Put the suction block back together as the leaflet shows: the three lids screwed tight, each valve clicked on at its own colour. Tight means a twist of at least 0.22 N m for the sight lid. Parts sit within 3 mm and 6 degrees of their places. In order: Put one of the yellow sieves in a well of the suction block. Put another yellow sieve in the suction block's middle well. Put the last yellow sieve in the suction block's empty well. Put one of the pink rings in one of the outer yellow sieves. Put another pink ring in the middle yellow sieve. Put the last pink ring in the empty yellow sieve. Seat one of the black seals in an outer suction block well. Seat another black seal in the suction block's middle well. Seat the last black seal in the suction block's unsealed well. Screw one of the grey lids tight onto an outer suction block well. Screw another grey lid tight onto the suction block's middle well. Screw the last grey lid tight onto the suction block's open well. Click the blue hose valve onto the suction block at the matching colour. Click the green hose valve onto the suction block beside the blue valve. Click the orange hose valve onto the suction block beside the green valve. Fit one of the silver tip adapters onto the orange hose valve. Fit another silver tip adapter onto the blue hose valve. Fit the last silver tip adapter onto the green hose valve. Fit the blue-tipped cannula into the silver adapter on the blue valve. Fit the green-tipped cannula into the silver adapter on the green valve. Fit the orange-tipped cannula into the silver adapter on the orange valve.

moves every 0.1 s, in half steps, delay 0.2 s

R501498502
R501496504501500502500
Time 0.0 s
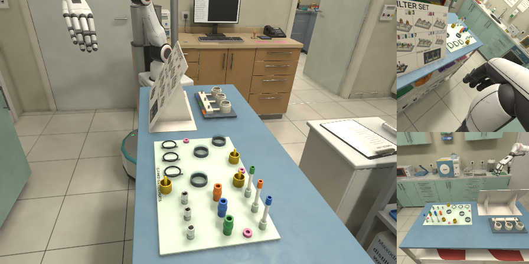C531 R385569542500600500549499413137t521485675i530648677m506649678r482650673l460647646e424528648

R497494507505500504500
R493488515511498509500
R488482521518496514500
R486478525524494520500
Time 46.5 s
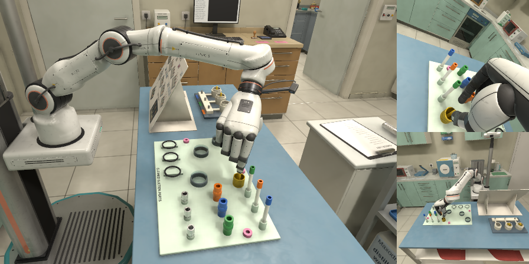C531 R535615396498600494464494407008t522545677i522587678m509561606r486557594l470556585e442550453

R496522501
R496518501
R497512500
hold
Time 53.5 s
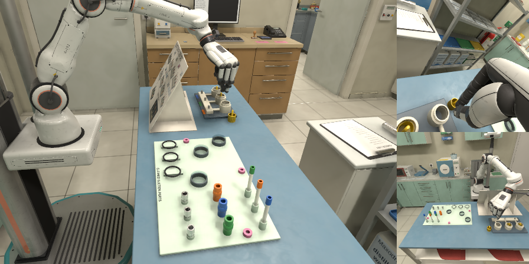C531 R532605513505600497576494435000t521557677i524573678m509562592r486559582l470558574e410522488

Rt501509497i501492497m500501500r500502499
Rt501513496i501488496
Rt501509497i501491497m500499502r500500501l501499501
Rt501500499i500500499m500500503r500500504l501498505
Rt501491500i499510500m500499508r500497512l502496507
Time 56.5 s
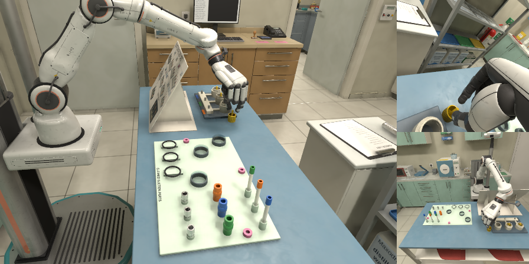C531 R541621499505600496575494435007t521546676i522587678m508562605r486557594l470556585e418526486

hold
hold
hold
Rt500504501i501494500
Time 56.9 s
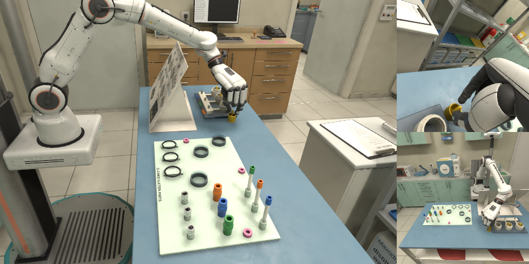C531 R541623499505600496575494435007t521546676i522587678m508562605r486557594l470556585e418527486

hold
Rt500504500i501494500
Rt500506500i500494500
Rt500506500i500494500
Rt500505500i501494500
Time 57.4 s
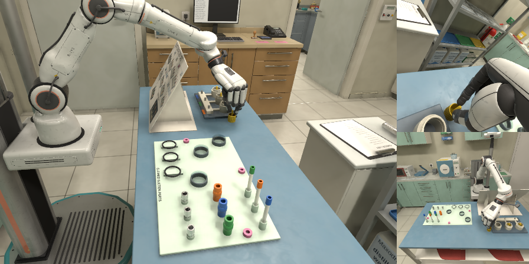C531 R541623499505600496575494435000t521550677i523581679m508562605r486557594l470556585e418527486

Rt500503499i501496499
Rt501507497i502492497m501500497r500500498l500500498
Rt501511496i502488495m501500495r500500496l501500496
Rt501512496r500500496
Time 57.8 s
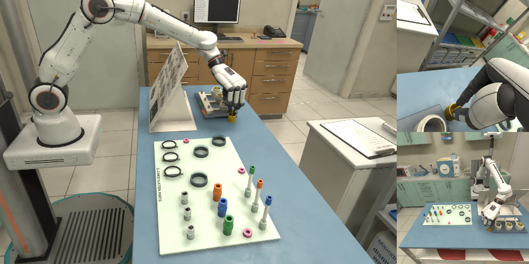C531 R541623499505600496575494435000t521552677i523578679m508562605r486557594l470556585e418527486

Rt501513496i501488496m500500495r500500496l501501496
Rm500500496r500500496l501501496
R499492498m500500496r500500496
R499482498m500500496r500501496l500501497
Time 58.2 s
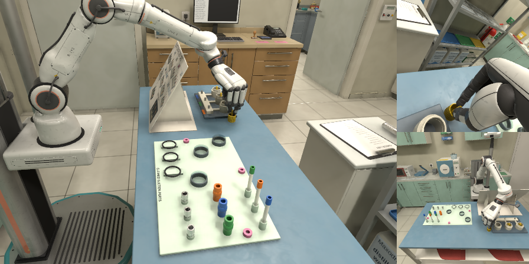C531 R541623499505600496575494435000t521553677i523577679m509562599r486557589l470556580e418527486

R499468498m500500496r499501496l500501497
R498454497m500500496r499501496l500501497
R498450497m500500496r499501496l500501497
R499460498
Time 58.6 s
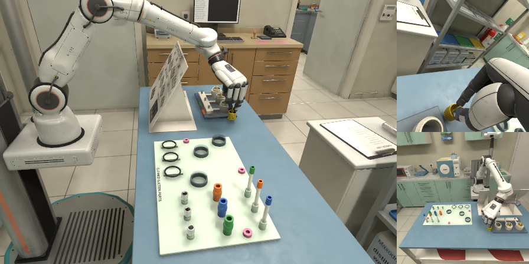C531 R541618499505600496575494434000t521553677i523577679m509562594r486558584l470558575e417526486

R497480500m500501497r500502498l500501498
R497492500
hold
Rt502512497m500501499r499502499
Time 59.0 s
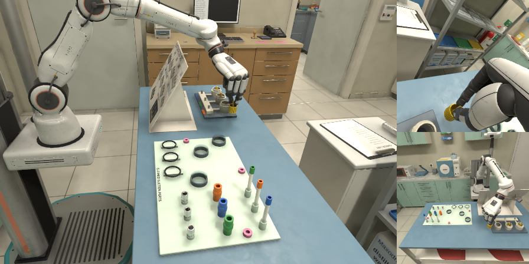C531 R541612499505600496575494435000t521553677i523577679m509563590r486559580l469559573e416525485

R499498498
R498494501
R494486505
R487474517
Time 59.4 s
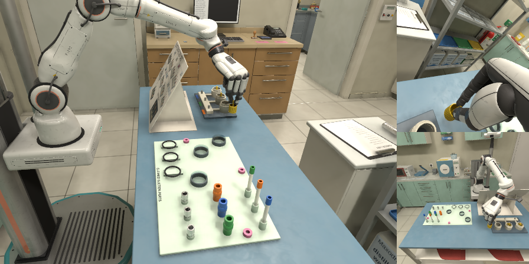C531 R541611500505600496575494435000t521553677i523577679m509564589r485561579l469559572e415525485

R479464530
R470466541500498500500
R466482549500498500500
R468494545
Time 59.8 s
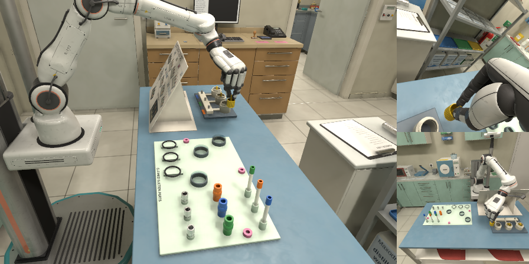C531 R538606504505600496575493435000t521553677i523577679m509564589r485561579l469559572e413524486

R477498534
R487500517
R495500504
hold
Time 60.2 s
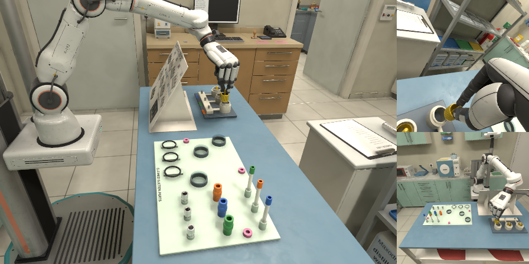C531 R533605513506600496576493435000t521553677i523577679m509564589r485561579l469559572e410522488

hold
R502502503
R505506511
R509508516
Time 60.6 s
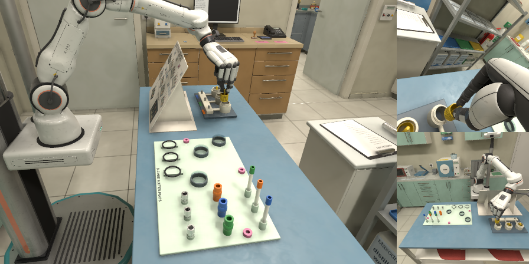C531 R533605513505600496576493435000t521553677i523577679m509564589r485561579l469559572e410523488

R508506514
R505508506
R500506500t503512496
R499508498
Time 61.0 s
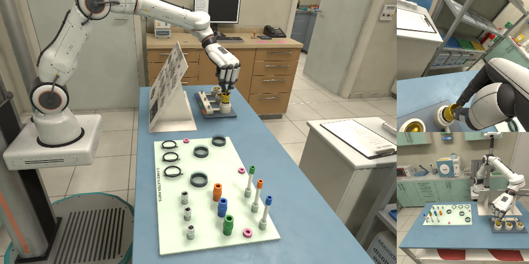C531 R535607517505600496576494435000t521553677i523577679m509564589r485561579l469559572e413525490

R499510498
R499508498
hold
R498498497
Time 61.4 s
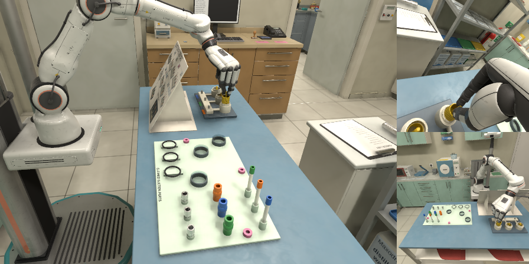C531 R535609517505600496576494435000t522553677i523577679m509564589r485561579l469559572e413525491

hold
hold
hold
R499506498
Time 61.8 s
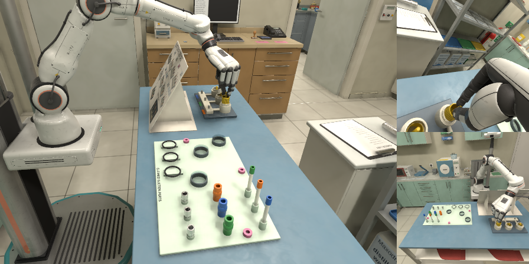C531 R535610517505600496576494435000t522553677i523577679m509564589r485561579l469559572e413525491

R499516498
R499528498
R498534497
R498530497
R499520498
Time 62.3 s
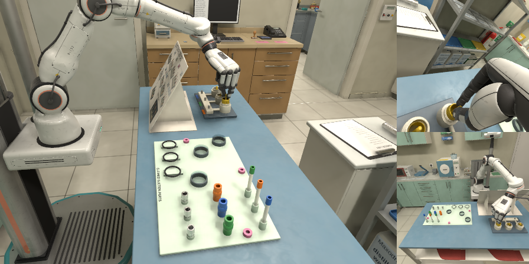C531 R535613517505600496576494435000t522553677i523577679m509564589r485561579l469559572e414526491

R497508500
hold
hold
Rt501505499i501493498
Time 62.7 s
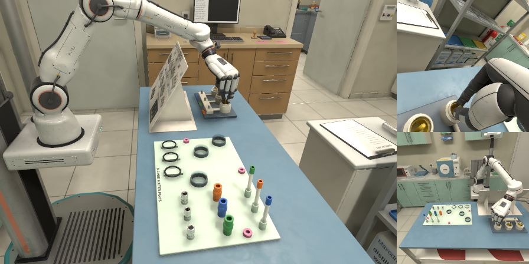C531 R535618517505600496576493435000t521554676i523578679m509564589r485561579l469559572e415526492

Rt500499500i500499500
Ri500501500
Rt500498500i500501500
Rt501497500i500502499
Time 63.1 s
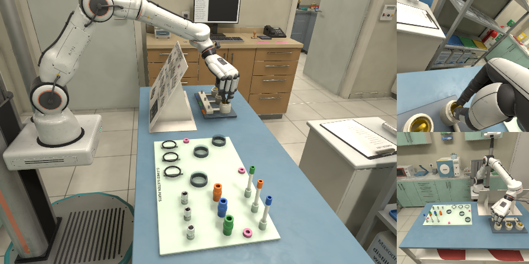C531 R535618517505600496576493435000t521554676i523578679m509564589r485561579l469559572e415526492

Rt500496500i499503499
Rt501489500i499510499m500497504r500498505l501498504
Rt501487501i499511499m500499505
Rt501485502i499511500m500498511r500498510l501497508
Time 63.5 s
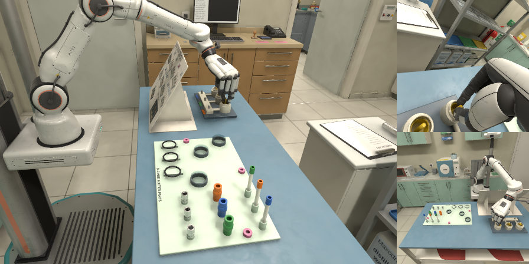C531 R535618517505600496576493435000t521554675i523580678m509564589r485561580l469559572e415526492

Rt501485503i499509501m500499507r500499507l501498506
R497498500t501485503i500499501m499500504r500500505l500500505
R496492501t501484503i500496500m499500503r500500503l501500502
R495482504t501484503i500495500r500500503l501500503
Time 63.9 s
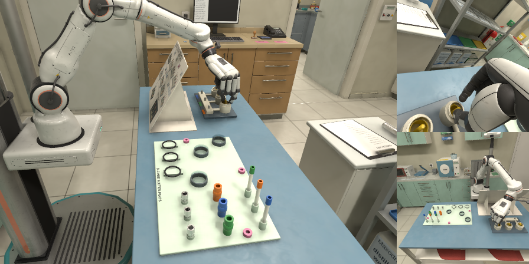C531 R535618516505600496576493435006t521550674i522592678m509561599r486558590l470556581e415526492

R498472501t500496501m500500503l501500502
R499468496t500508500m500500503r500499502l500500502
R499474496t500511499m500500503
R499484498m500500503
